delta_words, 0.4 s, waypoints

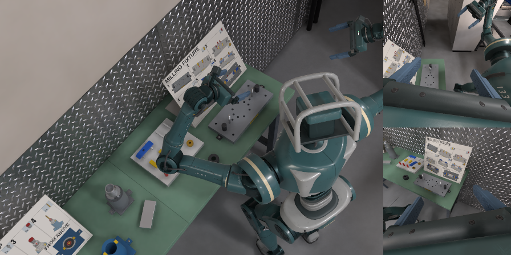R 407 1320 1079, -83 52 19, 10 -21 97, 110. L 15 1220 850, 63 51 59, 64 10 -76, 110. Base. Camera 1721, -10 87 48, 99 11 0

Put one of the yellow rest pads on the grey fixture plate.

R right 0 L left 9 down 9 near 1 tipnear 1 ccw 2 close 40 B500500500
